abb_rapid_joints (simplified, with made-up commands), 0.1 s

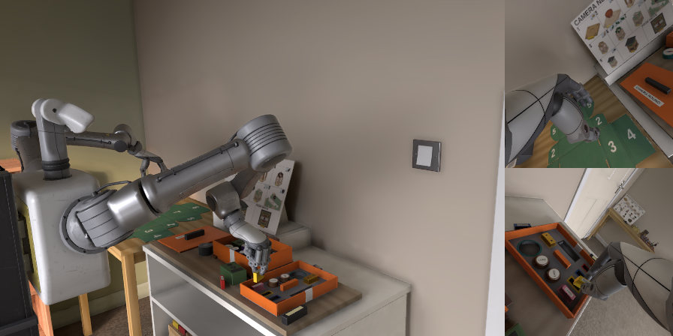R joints 108 54 -113 116 -97 89 -27, 502 -232 111, 0 0 -100, 30 -96 0, 0, tips 17 39 134, 17 61 136, 7 49 68, -12 46 61. L joints 42 111 -44 119 89 -46 30, 548 522 236, 0 0 -100, -100 7 0, 54, tips 13 -16 134, 25 -86 135, 6 -86 135, -11 -87 131. Torso joints 628. Base. Camera -212 -1167 665, 59 78 -21, 79 -61 -4
T_ROB_R: MoveAbsJ [108.1,53.8,-112.7,116.3,-96.7,88.9,-27.5], v10, fine, tool0;
T_ROB_R: g_MoveTo 0.0;
T_ROB_R: Set_thumb [16.6,38.9,134.4];
T_ROB_R: Set_index [17.2,61.4,135.5];
T_ROB_R: Set_middle [7.3,48.7,67.6];
T_ROB_R: Set_ring [-11.6,46.1,60.5];
T_ROB_L: MoveAbsJ [42.3,110.9,-43.9,119.3,89.4,-46.0,29.6], v10, fine, tool0;
T_ROB_L: g_MoveTo 53.9;
T_ROB_L: Set_thumb [12.9,-15.8,133.7];
T_ROB_L: Set_index [24.7,-85.8,135.3];
T_ROB_L: Set_middle [6.4,-86.0,135.1];
T_ROB_L: Set_ring [-11.2,-86.9,131.3];
Set_torso [628.3];
Set_base [0.0,0.0,0.0];

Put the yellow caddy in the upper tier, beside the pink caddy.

T_ROB_R: MoveAbsJ [105.2,53.1,-113.0,110.5,-92.0,90.8,-21.2], v300, fine, tool0;
T_ROB_R: Set_thumb [17.7,52.1,130.0];
T_ROB_R: Set_index [19.8,47.9,130.4];
T_ROB_R: Set_middle [7.2,48.6,67.9];
T_ROB_R: Set_ring [-11.6,46.2,60.5];
T_ROB_L: MoveAbsJ [42.3,110.9,-43.9,119.2,89.5,-46.0,29.6], v10, fine, tool0;
T_ROB_L: g_MoveTo 54.1;
T_ROB_L: Set_thumb [12.8,-15.5,133.5];
T_ROB_L: Set_index [24.7,-85.5,135.0];
T_ROB_L: Set_middle [6.3,-86.2,134.8];
T_ROB_L: Set_ring [-11.2,-87.2,131.3];
Set_base [-0.1,0.1,0.0];
